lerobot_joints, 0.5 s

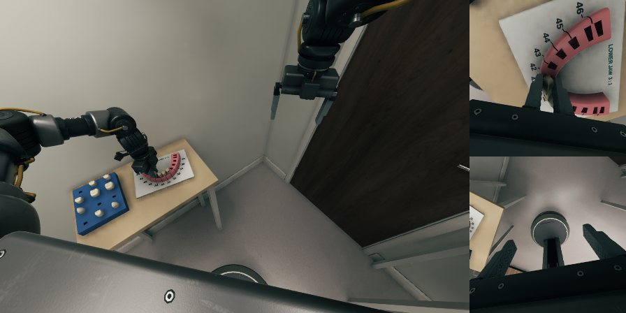R joints 145 -1 -143 96 -31 49 -172, 520 -85 422, 0 0 -100, 0 -100 0, 110. L joints 81 57 -105 93 -67 -6 41, 477 451 71, -1 0 -100, 99 11 -1, 17. Torso joints 869. Base. Camera 126 14 700, 63 11 -77, 18 -98 0
{"right_j1.pos": 144.5, "right_j2.pos": -1.1, "right_j3.pos": -142.7, "right_j4.pos": 96.5, "right_j5.pos": -31.3, "right_j6.pos": 49.1, "right_j7.pos": -172.4, "right_grip.pos": 100, "left_j1.pos": 80.7, "left_j2.pos": 57.3, "left_j3.pos": -105.1, "left_j4.pos": 92.8, "left_j5.pos": -67.5, "left_j6.pos": -5.8, "left_j7.pos": 41.3, "left_grip.pos": 16, "t1.pos": 869.0, "forward.pos": 0.0, "left.pos": 0.0, "turn_left.pos": 0.0}

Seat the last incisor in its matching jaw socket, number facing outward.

{"right_j1.pos": 144.5, "right_j2.pos": -1.1, "right_j3.pos": -142.7, "right_j4.pos": 96.5, "right_j5.pos": -31.3, "right_j6.pos": 49.1, "right_j7.pos": -172.4, "right_grip.pos": 100, "left_j1.pos": 78.9, "left_j2.pos": 56.7, "left_j3.pos": -105.3, "left_j4.pos": 91.2, "left_j5.pos": -65.7, "left_j6.pos": -6.3, "left_j7.pos": 40.4, "left_grip.pos": 13, "t1.pos": 869.0, "forward.pos": -0.2, "left.pos": 0.0, "turn_left.pos": 0.0}
